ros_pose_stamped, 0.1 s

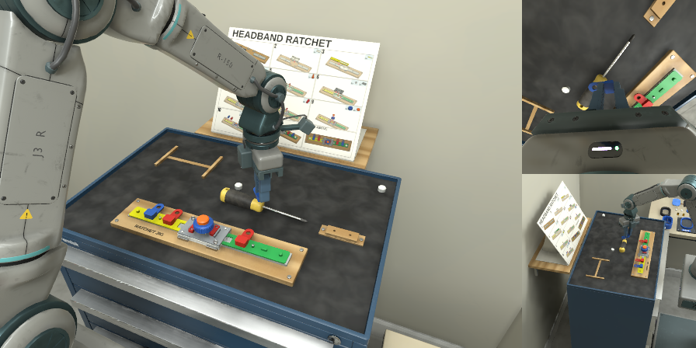R 521 -105 63, 2 0 -100, -73 -68 -1, 17. Base. Camera -39 -368 538, 74 35 -57, 43 -90 0
pose: {position: {x: 0.5206, y: -0.1054, z: 0.0633}, orientation: {x: -0.917, y: 0.399, z: -0.008, w: 0.002}}
gripper: {position: 0.0170}
base: {forward: 0.0000, left: 0.0000, turn_left: 0.000}

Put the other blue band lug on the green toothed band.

pose: {position: {x: 0.4719, y: -0.1334, z: 0.0639}, orientation: {x: -0.845, y: 0.534, z: -0.003, w: -0.001}}
gripper: {position: 0.0001}
